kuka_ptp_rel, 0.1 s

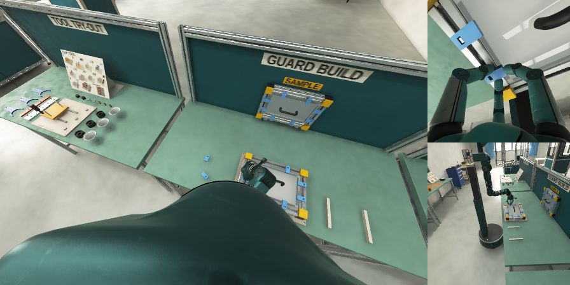R joints 31 -4 113 32 -84 130, 374 -107 71, -1 1 -100, -92 -39 0, 22, tips 0 -20 152, 16 9 151, -17 10 152. Torso joints 811. Base. Camera 97 15 842, 52 12 -85, 22 -97 0

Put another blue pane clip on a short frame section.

PTP_REL {A1 0.01, A2 0.00, A3 -0.26, A4 0.02, A5 0.21, A6 -0.15}
GRIP(7.0)
SET_thumb({thumb_x 0.0, thumb_y -2.5, thumb_z 1.0})
SET_index({index_x 2.5, index_y 2.0, index_z 1.0})
SET_middle({middle_x -2.5, middle_y 2.5, middle_z 1.5})
